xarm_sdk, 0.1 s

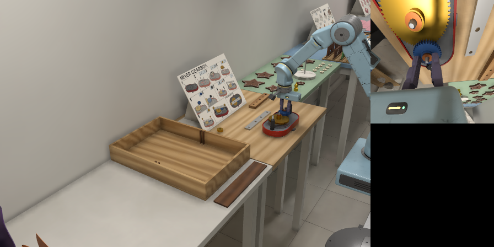R 519 10 937, 0 -1 -100, 100 1 0, 23. Base. Camera -121 1568 1702, 56 -70 -46, -79 -61 -4
arm.set_servo_cartesian([519.2, 9.6, 937.3, -179.9, 0.4, 90.6])
arm.set_gripper_position(277)
base.move(0.0, 0.0, 0.0)

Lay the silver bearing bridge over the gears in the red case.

arm.set_servo_cartesian([520.9, 9.8, 941.3, -179.9, 0.4, 90.7])
base.move(0.0, 0.2, 0.0)
